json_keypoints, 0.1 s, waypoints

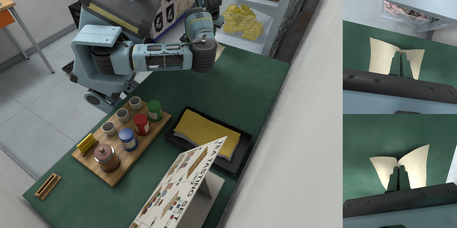R 361 138 76, 6 13 -99, -91 42 0, 2. L 451 328 75, 11 22 -97, 90 -43 1, 2. Base. Camera 401 -810 729, -13 61 -78, 99 15 -4
{"right": {"points": [354.1, 122.7, 194.4, 371.1, 133.5, 75.6, 350.9, 142.9, 75.7]}, "left": {"points": [437.1, 301.8, 191.3, 460.7, 323.2, 75.0, 440.7, 332.7, 74.8]}, "base": [0.0, 0.0, 0.000]}

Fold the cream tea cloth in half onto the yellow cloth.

{"right": {"points": [354.3, 120.6, 206.1, 370.3, 132.4, 87.4, 352.0, 140.6, 87.4]}, "left": {"points": [440.1, 298.0, 203.3, 462.1, 320.8, 87.1, 443.9, 329.1, 87.0]}}
